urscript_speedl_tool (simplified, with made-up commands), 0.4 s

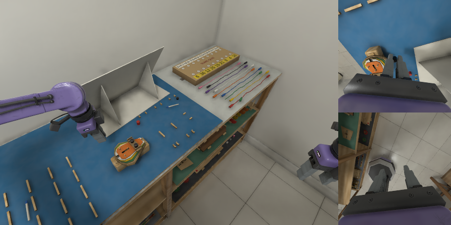R 419 477 201, 0 100 0, 97 0 -23, 50. L -254 511 364, 13 99 3, -30 1 95, 13. Base. Camera 624, 0 72 69, 100 0 0

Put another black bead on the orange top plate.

right: speedl(in_tool([0.000, 0.000, 0.000, 0.00, 0.00, 0.00]), a=5)
right: rq_move(121)
left: speedl(in_tool([-0.106, -0.072, 0.005, 0.05, -0.05, 0.41]), a=5)
left: rq_move(255)
set_base([0.000, 0.000, 0.000])
